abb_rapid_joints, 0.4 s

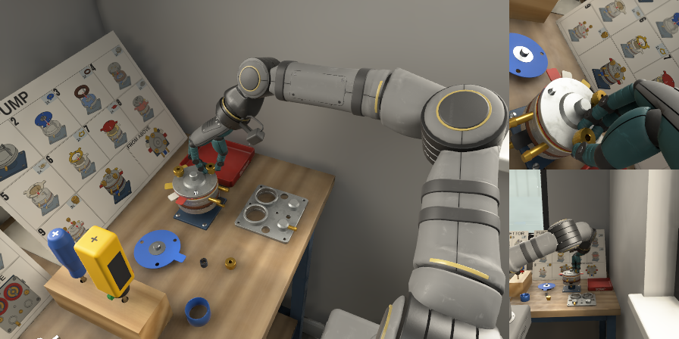R joints 92 66 79 88 -42 51 -41, 478 -263 109, -1 -1 -100, 92 40 -1, 11, tips 13 27 104, 21 50 106, 6 51 105. Torso joints 572. Base. Camera 143 204 638, 33 -64 -69, -90 -43 -3
MoveAbsJ [91.7,66.0,79.0,88.0,-42.1,51.1,-41.3], vmax, fine, tool0;
g_MoveTo 11.1;
Set_thumb [13.2,26.8,104.3];
Set_index [20.9,50.3,105.6];
Set_middle [5.8,50.7,105.2];
Set_torso [571.8];
Set_base [0.0,0.0,0.0];

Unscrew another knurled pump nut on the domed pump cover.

MoveAbsJ [67.2,79.9,83.4,45.8,-41.2,97.3,-95.5], vmax, fine, tool0;
g_MoveTo 0.0;
Set_thumb [14.6,42.7,98.7];
Set_index [18.9,41.5,102.6];
Set_middle [5.3,42.8,101.9];
